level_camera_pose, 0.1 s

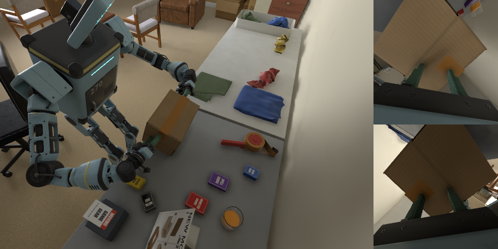R -133 733 507, 45 9 89, -68 67 28, 56. L -18 729 776, -32 7 -95, 70 -66 -28, 57. Base. Camera 905, 2 78 63, 100 -3 0
R467683377545509589432567528056 L495682444468507405570434472057 B500500500

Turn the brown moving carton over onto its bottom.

R468681378543510590422554532056 L496680442467508406579448468057
